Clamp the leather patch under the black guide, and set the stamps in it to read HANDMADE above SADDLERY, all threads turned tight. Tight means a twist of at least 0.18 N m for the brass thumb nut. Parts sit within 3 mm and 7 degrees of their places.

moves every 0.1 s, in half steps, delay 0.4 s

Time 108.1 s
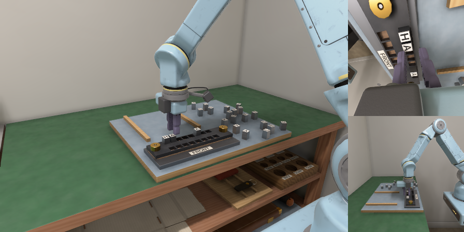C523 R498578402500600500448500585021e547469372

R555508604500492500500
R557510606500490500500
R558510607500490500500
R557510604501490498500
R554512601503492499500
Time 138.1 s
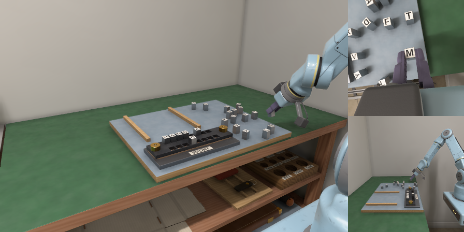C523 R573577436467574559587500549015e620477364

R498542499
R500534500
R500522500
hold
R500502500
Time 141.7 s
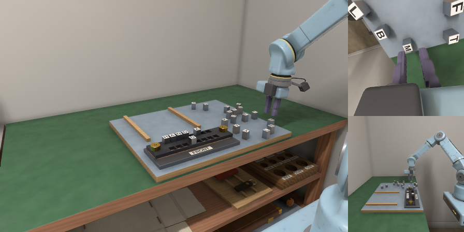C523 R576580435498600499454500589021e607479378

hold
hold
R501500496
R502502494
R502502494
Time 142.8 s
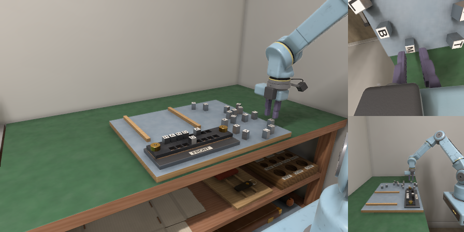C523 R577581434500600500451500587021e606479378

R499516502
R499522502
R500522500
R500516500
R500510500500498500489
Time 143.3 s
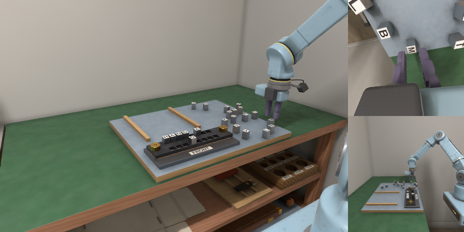C523 R577583434500600500451500587021e606479378

hold
R500502500
hold
R498496499
R494476498500500500494
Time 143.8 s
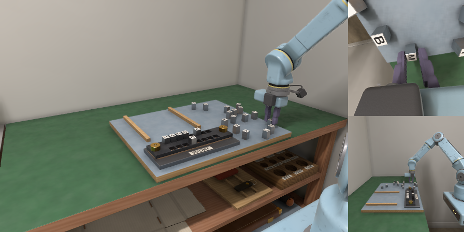C523 R577587434500600500450500587016e606482381

R487454494502500501504
R460450482e483470477
R428460469
R400470459
R382478451
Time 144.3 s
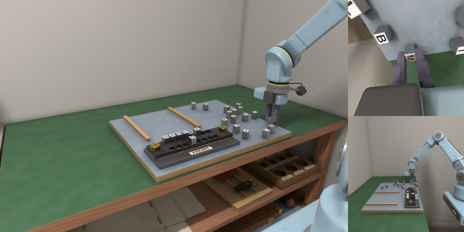C523 R575582434500600500450500587015e605479378

R376486449
R376490449
R378494448e435494509
R377500447
R382504451
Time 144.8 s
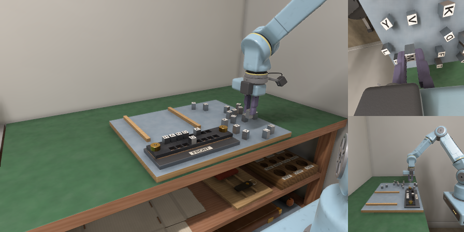C523 R548574422500600501450500587015e590471375

R391508454
R415510464499498502500
R448508478
R478504490
R492502497
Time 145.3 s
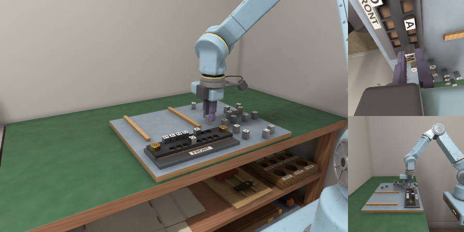C523 R516574408500600501450500587015e571471378

hold
hold
R502508501
R502518501
R502522501
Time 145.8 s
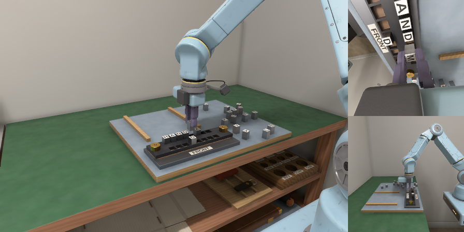C523 R509576405500600500449500586015e566472380

R500520500
R500518500
R500516500
R500514500
R500512500
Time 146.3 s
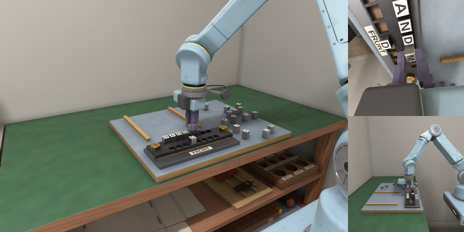C523 R509580405500600500449500586015e565474382

hold
hold
hold
R500502500500500500510
R500502500500500500506
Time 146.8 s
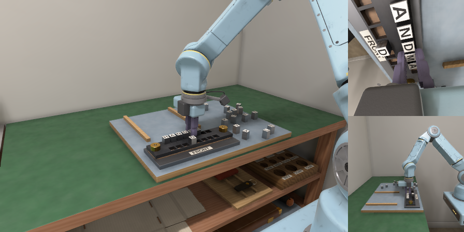C523 R509583405500600500449499586015e563475384

hold
hold
R500496500
R503490499
R502480501500502500500
R502470505500506500500
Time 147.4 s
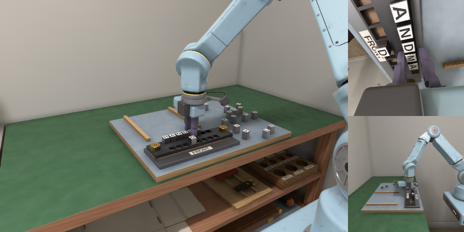C523 R509584405500600500449500586021e563475384

R505470527500520500500
R513478560498542499500
R519492591498564499500e509520524
R524500614500582500500e503532535
R525506623500592500500e495538540
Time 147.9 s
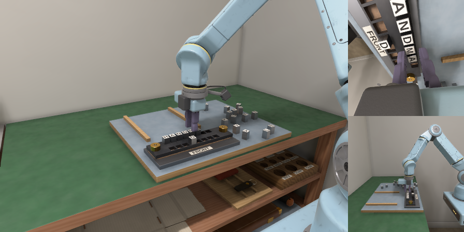C523 R510578407500600501456499590021e565473381

R526508627500594500500e487544544
R528512628501594498500e484552547
R528512628501594498500
R525514625502592501500
R524514620502586501500
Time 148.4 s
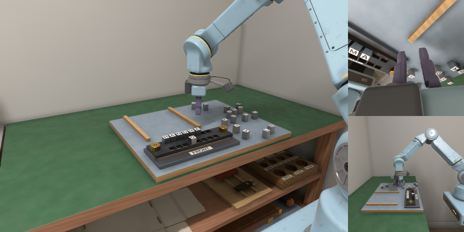C523 R516577437500600499530501595021e565481390

R521512598501572498500
R514510570501552498500
R507506541502530501500
R503502516502512501500
R501502504
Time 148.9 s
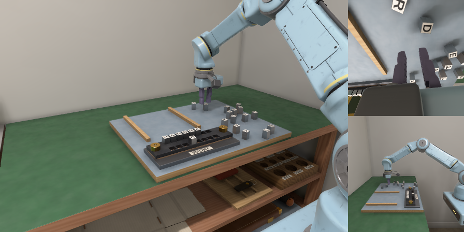C523 R522580468500600499588500548021e560496401

hold
R500500500
R501502498
R500510500
R500518500
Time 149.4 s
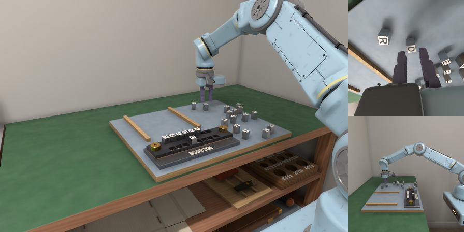C523 R523582475500600500595500530021e557504406

R500522500
R500520500
R502516501
R500510500500498500489
hold
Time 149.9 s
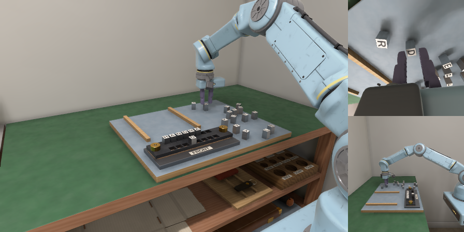C523 R523584475500600500595500530021e557505406

R500500500500500500500
hold
hold
R500500500500500500494
R500492500
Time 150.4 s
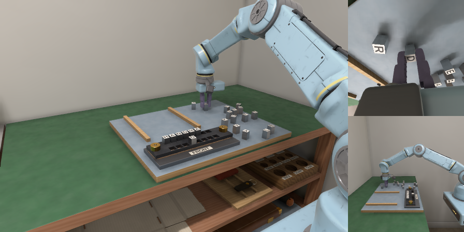C523 R523587475500600500595500531015e557506407

R500480500
R498470487500490500500
R497472461500470500500
R494474432500446500500e528440467
R490478406500426500500e538430458
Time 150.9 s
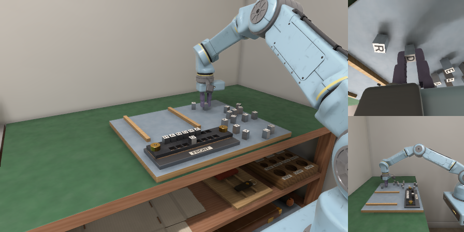C523 R523585475500600500595500531015e557505406

R488482388500412500500
R487484377498404499500
R488486375498402499500
R488488375500402500500
R488490375500402500500
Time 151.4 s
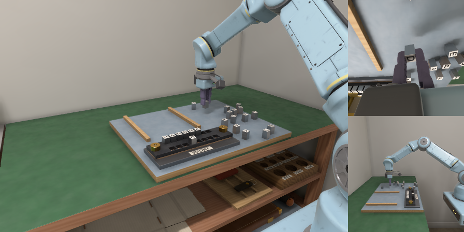C523 R522579455500600501564500577015e564489397

R489492380498406499500e524462460
R491494397498420499500
R493498428498442499500
R493500458498466499500
R498502482497486501500
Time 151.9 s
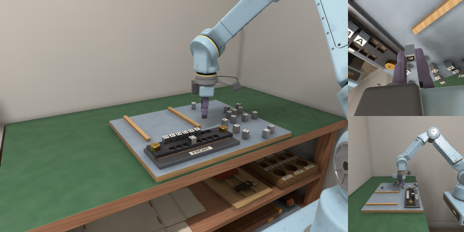C523 R518576421500600501477499597015e571474383

R499500496499496502500
hold
hold
R502510501
R500518500
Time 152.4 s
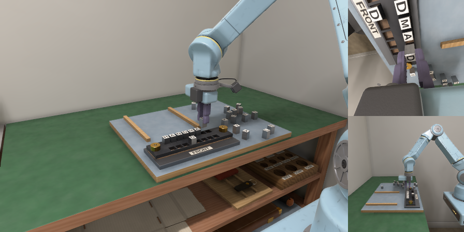C523 R518576410500600500449500586015e572472380

R500522500
R500522500
R500518500
R500514500
R500512500
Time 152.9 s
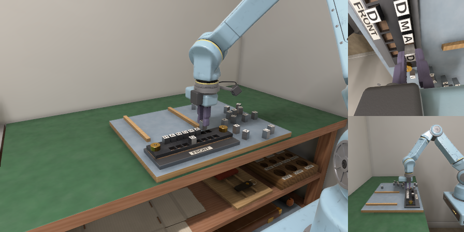C523 R518578410500600500449500586015e572472381

R499512502
hold
R500502500
hold
hold
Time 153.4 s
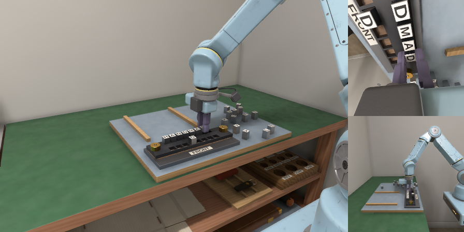C523 R518583410500600500449500586015e570475384

R500502500500500500510
R500502500500500500506
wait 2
R501496498
R501490498
R503480499500502500500
